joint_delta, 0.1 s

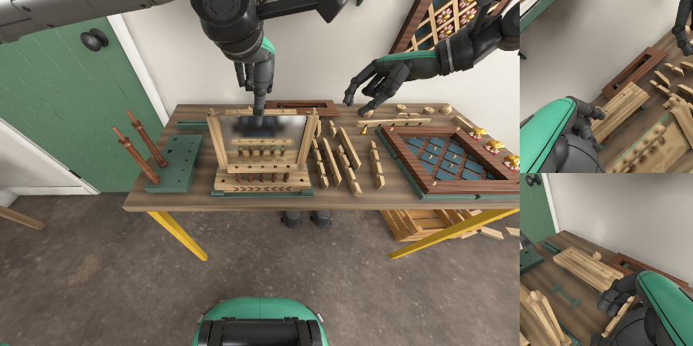R joints 79 68 -50 98 -71 66 -164, 552 -221 210, -19 53 -82, 94 35 0, 28, tips 14 25 124, 24 68 125, 6 68 125, -10 40 66, -22 39 59. L joints 118 33 -84 112 68 -82 72, 516 -7 234, 7 -5 -100, -98 18 -8, 68, tips 15 10 124, 18 -103 125, 6 -44 79, -10 -39 76, -21 -39 74. Torso joints 166. Base. Head 0 38. Camera 182 0 420, 62 0 -78, 0 -100 0

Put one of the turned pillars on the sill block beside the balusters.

R500500500500500500500501t500499500i500500500m500500500r500500499l500500500 L500500500500500500500502t500502500i497498499m501500495r501501494l500501489 B500500500 E501500
